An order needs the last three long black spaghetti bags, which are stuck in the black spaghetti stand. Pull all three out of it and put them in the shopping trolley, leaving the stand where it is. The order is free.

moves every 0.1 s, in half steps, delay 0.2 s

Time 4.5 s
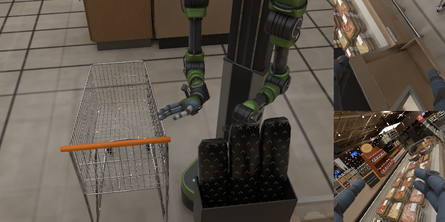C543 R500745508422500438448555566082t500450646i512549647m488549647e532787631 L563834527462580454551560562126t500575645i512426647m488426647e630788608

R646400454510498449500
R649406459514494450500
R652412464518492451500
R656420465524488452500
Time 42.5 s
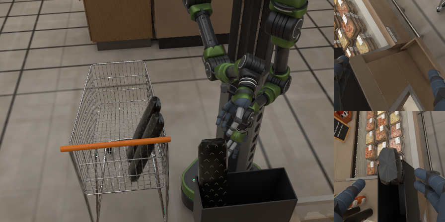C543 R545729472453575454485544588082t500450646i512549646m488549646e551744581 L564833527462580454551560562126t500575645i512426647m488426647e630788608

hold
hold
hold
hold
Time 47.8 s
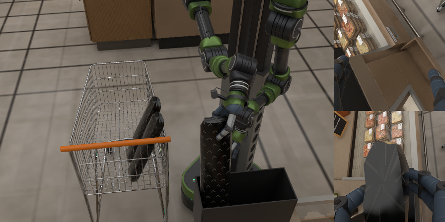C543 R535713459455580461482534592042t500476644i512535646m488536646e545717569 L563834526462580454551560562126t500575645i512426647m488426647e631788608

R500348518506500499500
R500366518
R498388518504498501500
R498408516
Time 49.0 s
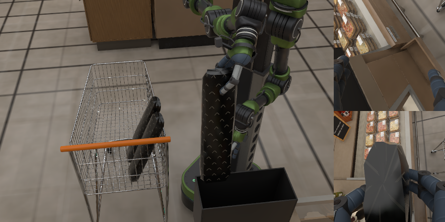C543 R535674462454582467482528594042t500476644i512535646m488535646e545682568 L563834526462580454551560562126t500575645i512426647m488426647e630788608

R500498510
hold
hold
hold
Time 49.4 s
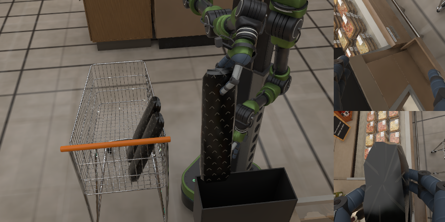C543 R535674462454582467482528594042t500476644i512535646m488535646e546683568 L563833527462580454551560562126t500575645i512426647m488426647e630788608

hold
R487488522500504500500
R469482536502510500500
R446474557504518501500
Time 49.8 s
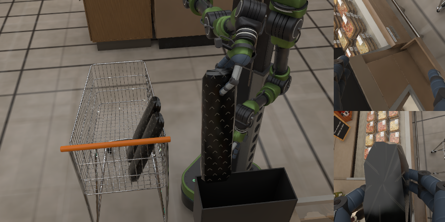C543 R534675462454582467482528594042t500476644i512535646m488535646e546683568 L563834526462580454551560562126t500575645i512426647m488426647e630788608

R427474573504524501500
R408480594503530503500
R391490606503534503500
R378506617505538503500
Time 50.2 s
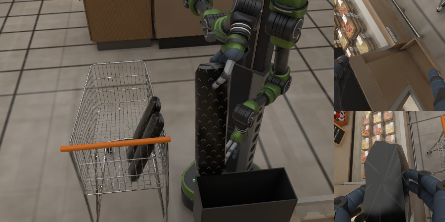C543 R526672470451583473491526596042t500476644i512535646m488535646e543689567 L564834527462580454551560562126t500575645i512426647m488426647e630788608

R373520622505540503500
R372534626505540503500
R372544626503540503500
R374550627501540502500
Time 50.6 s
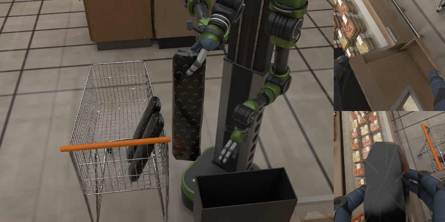C543 R508673488446583484509524597042t500476644i512535646m488535646e535702566 L563834527462580454551560562126t500575645i512426647m488426647e630788608

R374556625501540502500
R376560625501540504500t500522492
R378562626501538504500
R380564626501538504500
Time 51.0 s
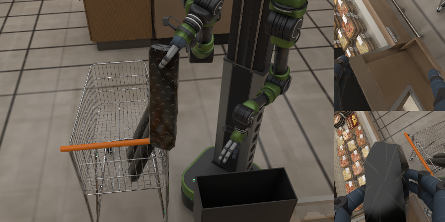C543 R488682507443582497529524593042t500476644i512535646m488535646e525717568 L563834527462580454551560562126t500575645i512426647m488426647e630788608

R382564626501538504500
R384566629501538504500
R386566629501536504500
R389566632499536504500
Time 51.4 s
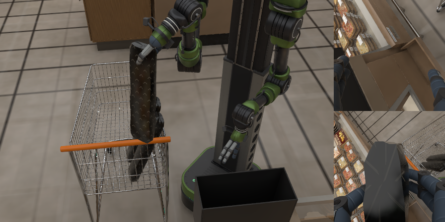C543 R472691524442581507544524586042t500475644i512535646m488535646e517728572 L563834527462580454551560562126t500575645i512426647m488426647e630788608

R392566635499536504500
R400568639500536502500
R406570640501534502500
R413572642501532502500
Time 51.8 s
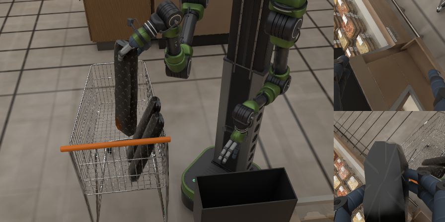C543 R452703547443580519561526575042t500475644i512535646m488535646e504744583 L563833527462580454551560562126t500575645i512426647m488426647e630788608

R421576644502532500500
R432584642502530500500
R441594640500528498500
R447604638500526498500
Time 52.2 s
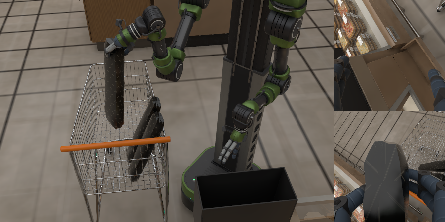C543 R438716570447580529573526563042t500475644i512535646m488535646e495757596 L563833527462580454551560562126t500575645i512426647m488426647e630788608

R452610635501526496500
R457616630501526496500
R462620627501524496500
R465622625501524496500
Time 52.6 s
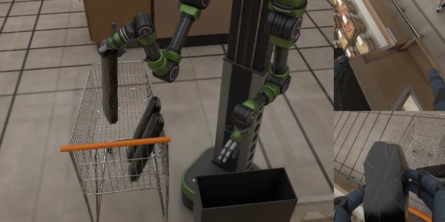C543 R429733591453581537582524552042t500475644i512535646m488535646e494770613 L563833527462580454551560562126t500575645i512426647m488426647e630788608

R468624626501522496500
R470624627501522494500
R473626625501522494500
R475626624501522494500
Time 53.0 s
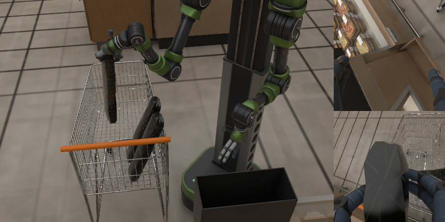C543 R424753611461582542589522541042t500475644i512535646m488535646e499782632 L563833527462580454551560562126t500575645i512426647m488426647e630788608

R476628622501522496500
R478628620501520496500
R480630621499520496500
R481632617499518496500
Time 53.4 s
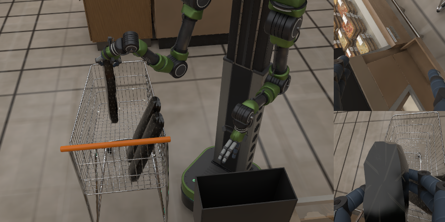C543 R419774631469583547594518530042t500475644i512535646m488535646e509788647 L563833527462580454551560562126t500575645i512426647m488426647e630788608

R484636613499518496500
R485640607499516496500
R487646600497516493500
R490652588497514493500
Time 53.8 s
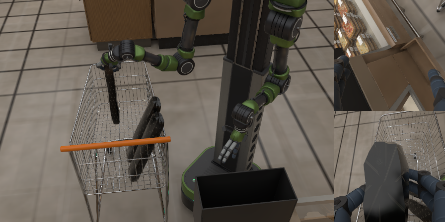C543 R416796649476584549597516520042t500475644i512535646m488535646e519791656 L563833527462580454551560562126t500575645i512426647m488426647e630788608

R491658574498512491500
R490664553498510491500
R486666534498506491500
R478664515498504491500
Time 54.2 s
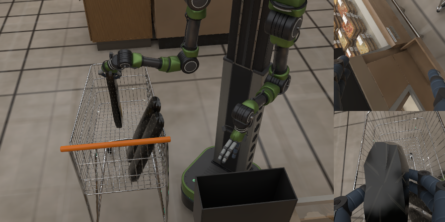C543 R414821663484585549599512512042t500475644i512534646m488535646e523791658 L563833527462580454551560562126t500575645i512426647m488426647e630788608

R470656503500500490500
R459636499501500488500
R449612496501498486500
R439580496500498484500t500522493m500478494
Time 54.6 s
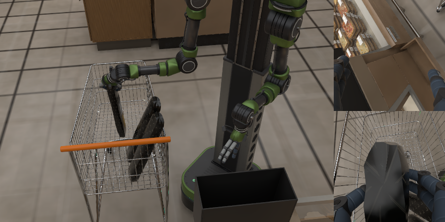C543 R411844667489586549599507509042t500475644i512534646m488535646e519791658 L563833527462580454551560562126t500575645i512426647m488426647e630788608

R433554497500498482500
R433532497498500481500
R437516496500500482500
R446506495500500484500
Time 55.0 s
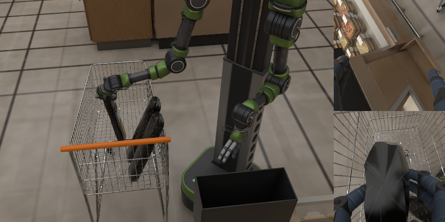C543 R401862667497587550599497510042t500475644i512534646m488535646e499786655 L563833527462580454551560562126t500575645i512426647m488426647e630788608

R455500498499500485500
R466498498499500487500
R474498498500500490500
R480496497500500492500
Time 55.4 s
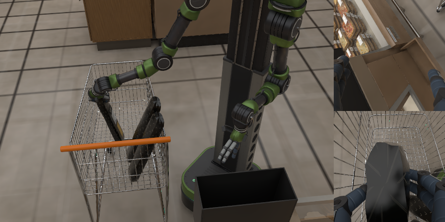C543 R392865666505587549599489510042t500475644i512534646m488534646e485779653 L563833527462580454551560562126t500575645i512426647m488426647e630788608

R484496498
R490494500501500496500
hold
hold
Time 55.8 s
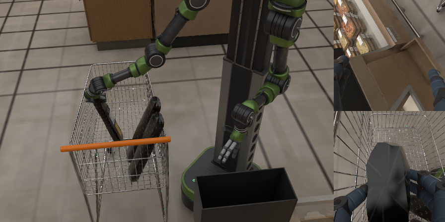C543 R389865666508587549598485510042t500475644i512534646m488534646e478775652 L563833527462580454551560562126t500575645i512426647m488426647e630788608

hold
R504492499
R504492499501500496500
hold
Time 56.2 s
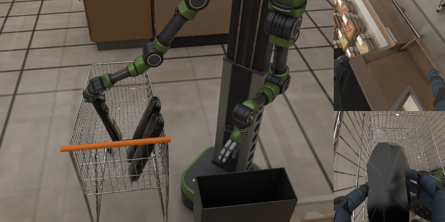C543 R388865666508587549598485510042t500475644i512534646m488534646e477775652 L563833527462580454551560562126t500575645i512426647m488426647e630788608

hold
hold
R502496500500500500500t500512497i500488498m500489498
R502494500t500501500i500499500m500499500
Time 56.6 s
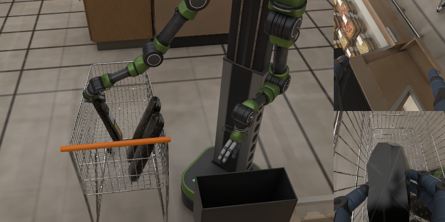C543 R388865666509586550598484510042t500475644i512534646m488534646e477774652 L563833527462580454551560562126t500575645i512426647m488426647e630788608

R499486498t500499500i500502500m500502500
R493476494t500498500i500503500m500503500
R484464490t500497500i500503500m500503500
R476454488t500489500i500507500m500507500
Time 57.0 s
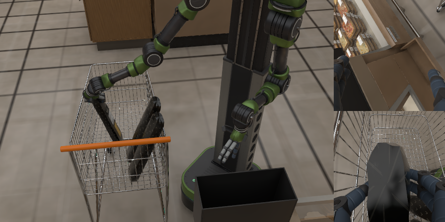C543 R388864666509586550598484510047t500472645i512536646m488536646e476774652 L563833527462580454551560562126t500575645i512426647m488426647e630788608

R469440484t500478500i500517500m500517500
R463428481t500469499i500523500m500523500
R458412478t500468498i500523500m500523500
R456400477t500474497i500513500m500513500
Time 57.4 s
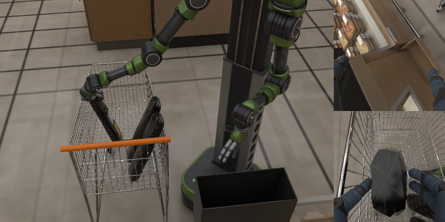C543 R383857664509586550598484510074t500456646i512547647m488547647e474772651 L563833527462580454551560562126t500575645i512426647m488426647e630788608

R463392481t500488499i500504500m500504500
R475396486t500502501
R487406493t500508502
R495420497
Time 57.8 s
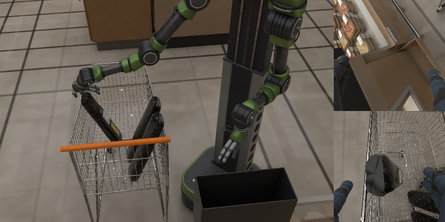C543 R377845661509586550598484510119t500428643i512564647m488564647e472770650 L563833527462580454551560562126t500575645i512426647m488426647e630788608

R500446500
hold
R504488501
hold
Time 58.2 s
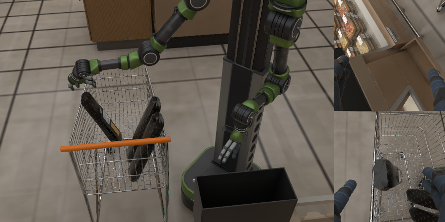C543 R375831660509586549598484510111t500435645i512563647m488563647e472771650 L563833527462580454551560562126t500575645i512426647m488426647e630788608

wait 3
R504496499
R505496497
R506496493
hold
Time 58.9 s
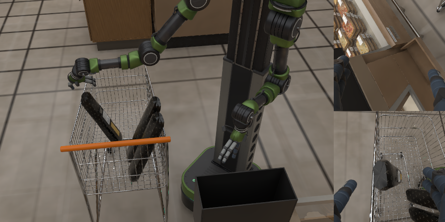C543 R375830660509586550598484510111t500435645i512563647m488563647e472771650 L563833527462580454551560562126t500575645i512426647m488426647e630788608

hold
hold
hold
hold
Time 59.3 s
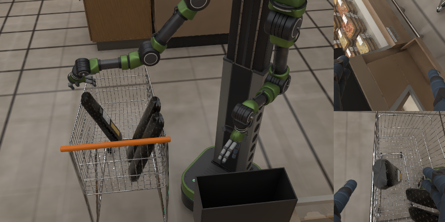C543 R376830660509586550598484510111t500435645i512563647m488563647e472771649 L563833527462580454551560562126t500575645i512426647m488426647e630788608

hold
hold
hold
hold
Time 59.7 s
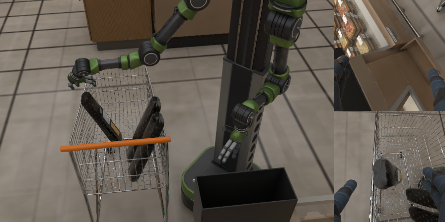C543 R376830660509586550598484510111t500435645i512563647m488563647e472771649 L563833527462580454551560562126t500575645i512426647m488426647e630788608

hold
hold
hold
hold
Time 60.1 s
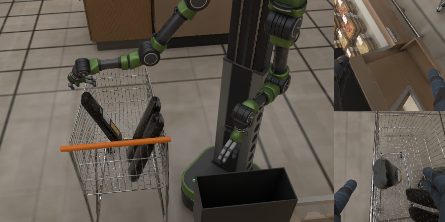C543 R376830660509586550598484510111t500435645i512563647m488563647e472771649 L563833527462580454551560562126t500575645i512426647m488426647e630788608

done
